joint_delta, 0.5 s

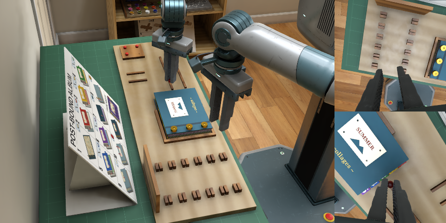R joints 78 32 -85 106 -100 92 34, 575 -123 96, 0 -1 -100, 64 -77 0, 11. L joints 99 49 -91 106 -83 94 -107, 584 273 245, 0 0 -100, 25 -97 0, 29. Torso joints 753. Base. Camera 959 926 924, -25 -71 -66, -95 31 3

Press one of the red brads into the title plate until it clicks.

R498418499481494509561489 L500500500501500500500500 B500500500
